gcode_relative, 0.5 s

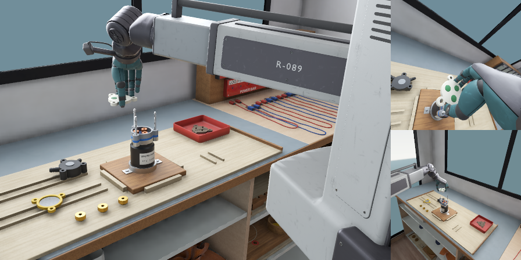R 621 377 241, 1 0 -100, 99 -14 1, 52, tips 15 13 123, 21 81 123, 3 78 123, -12 72 120, -28 74 107. Base. Camera -399 533 572, 87 -31 -38, -32 -95 3

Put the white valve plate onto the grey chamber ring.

G91 G1 X1.4 Y-48.4 Z-5.9 A0.1 B-0.1 C-3.9 S36.9
